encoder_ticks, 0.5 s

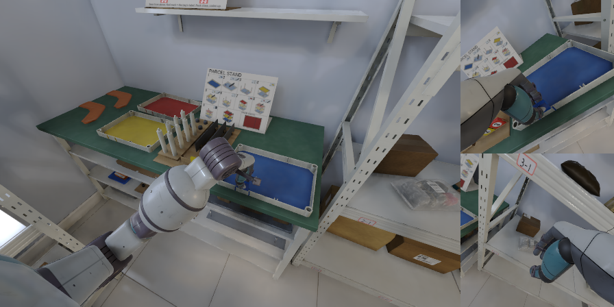R joints 35 81 18 118 78 -84 25, 589 -512 367, 1 1 -100, 100 0 1, 28, tips 21 34 153, 30 82 155, 6 82 155. L joints 44 29 -24 131 16 -98 33, 616 153 70, 3 1 -100, -100 5 -3, 4, tips 22 -44 153, 34 -69 155, 9 -69 154. Torso joints 451. Base. Head 23 42. Camera 208 32 595, 69 29 -67, 39 -92 0
2446,2968,2258,3388,2935,1089,2332,28,21,34,153,30,82,155,6,82,155,2545,2375,1779,3535,2235,938,2428,4,22,-44,153,34,-69,155,9,-69,154,451,0,0,2048,2306,2526

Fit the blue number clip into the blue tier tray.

2446,2968,2258,3388,2935,1089,2333,28,21,34,153,30,83,155,6,81,154,2526,2376,1774,3521,2222,968,2427,0,24,-67,145,32,-59,150,7,-57,148,451,0,0,2048,2308,2526
